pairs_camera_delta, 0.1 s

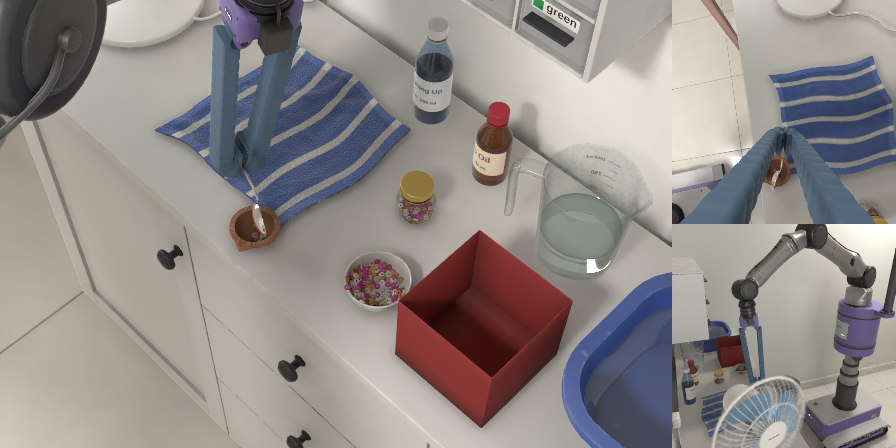R -127 -91 1435, -16 51 85, 88 -31 35, 0. Camera 1191, -1 -59 -81

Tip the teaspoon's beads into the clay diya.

position x=+16 y=+9 z=-10 rotation rx=+0.1 ry=+5.5 rz=-0.9
